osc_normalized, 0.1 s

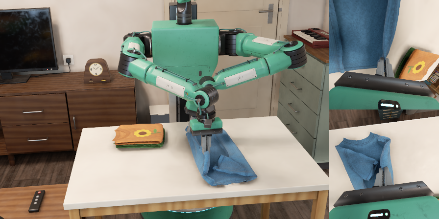R 725 49 869, 7 1 -100, 16 -99 0, 4. L 476 6 836, 5 -35 -93, 16 -92 35, 4. Base. Camera 2009 -78 1586, -92 -2 -39, 0 100 -3

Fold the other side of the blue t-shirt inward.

[-0.011, 0.054, -0.007, -0.009, -0.010, -0.013, 0.90, -0.005, 0.026, -0.007, -0.044, -0.005, 0.000, 0.90, 0.000, 0.000, 0.000]
